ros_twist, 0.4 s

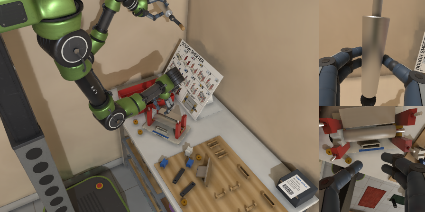R 502 -101 182, 2 -4 -100, 42 -91 4, 32, tips 0 -25 145, 12 24 146, -12 24 146. L 658 122 590, 95 -25 -17, -17 4 -99, 29, tips 0 24 144, 12 -22 146, -12 -22 146. Base. Camera -94 -996 1223, 39 61 -69, 84 -55 0

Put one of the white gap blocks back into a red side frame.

right_twist: {linear: {x: 0.023, y: -0.229, z: -0.066}, angular: {x: 0.02, y: 0.00, z: 0.00}}
right_gripper: {position: 0.034}
right_thumb: {thumb_x: 0.000, thumb_y: 0.000, thumb_z: 0.000}
right_index: {index_x: 0.000, index_y: 0.000, index_z: 0.000}
right_middle: {middle_x: 0.000, middle_y: 0.000, middle_z: 0.000}
left_twist: {linear: {x: 0.000, y: -0.001, z: 0.000}, angular: {x: 0.00, y: 0.00, z: 0.00}}
left_gripper: {position: 0.014}
left_thumb: {thumb_x: 0.000, thumb_y: 0.000, thumb_z: 0.000}
left_index: {index_x: 0.000, index_y: 0.000, index_z: 0.000}
left_middle: {middle_x: 0.000, middle_y: 0.000, middle_z: 0.000}
cmd_vel: {linear: {x: 0.000, y: 0.000}, angular: {z: 0.000}}
